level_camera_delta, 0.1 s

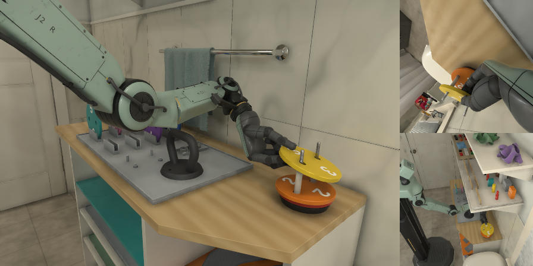R 213 230 614, 70 -1 -71, -4 100 -6, 5, tips 14 42 149, 26 65 150, 7 67 150, -13 51 67. Base. Camera 345, 0 29 96, 100 -1 0

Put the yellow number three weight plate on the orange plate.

R499499499499500499495t501537483i500477489m500486494r500500500 B500500500
